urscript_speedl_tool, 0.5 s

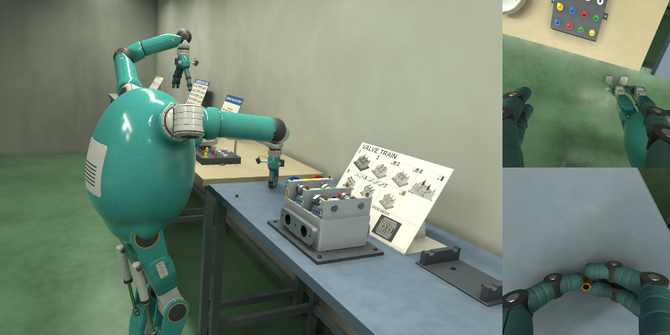R 132 542 1828, 1 100 0, 18 0 98, 3, tips 0 -12 129, 12 6 129, -12 10 130. L -325 145 2108, 0 100 0, 59 0 -81, 126, tips 0 75 145, 12 -74 147, -12 -74 147. Base. Camera 1400, 2 24 97, 100 -7 0

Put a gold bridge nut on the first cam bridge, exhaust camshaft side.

speedl(in_tool([-0.023, -0.038, -0.063, 0.00, 0.00, -0.27]), a=5) # right
rq_move(255) # right
set_thumb([0.000, 0.000, 0.000]) # right
set_index([0.000, 0.000, 0.000]) # right
set_middle([0.000, -0.002, -0.001]) # right
speedl(in_tool([0.000, 0.000, 0.000, 0.00, 0.00, 0.00]), a=5) # left
rq_move(0) # left
set_thumb([0.000, 0.000, 0.000]) # left
set_index([0.000, 0.000, 0.000]) # left
set_middle([0.000, 0.000, 0.000]) # left
set_base([0.000, 0.000, 0.000])
